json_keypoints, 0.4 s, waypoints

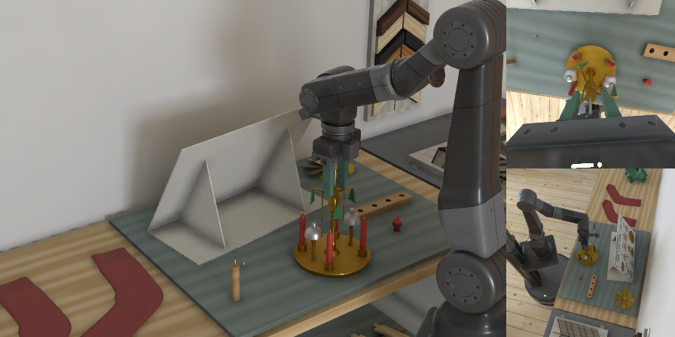R 402 -169 1008, 0 0 -100, -25 -97 0, 37. Camera -128 1289 1806, 40 -80 -44, -90 -44 -1
{"arm": {"points": [402.3, -169.1, 1128.3, 409.3, -141.1, 1008.4, 395.3, -196.0, 1008.2]}}

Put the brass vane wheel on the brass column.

{"arm": {"points": [408.0, -201.0, 1254.2, 419.9, -174.5, 1134.3, 408.0, -229.7, 1134.3]}}
